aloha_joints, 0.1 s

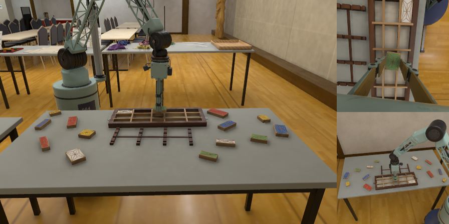R joints -11 34 109 0 39 151, 729 130 85, -3 -1 -100, -65 76 1, 55. Torso joints 12. Base. Camera 1622 -699 585, -65 65 -41, 71 71 0
[-0.186, 0.599, 1.898, -0.007, 0.679, 2.630, 0.31, 0.012, 0.000, 0.000, 0.000]

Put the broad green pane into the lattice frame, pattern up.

[-0.218, 0.649, 1.788, 0.011, 0.734, 2.617, 0.26, 0.012, 0.000, 0.000, 0.000]
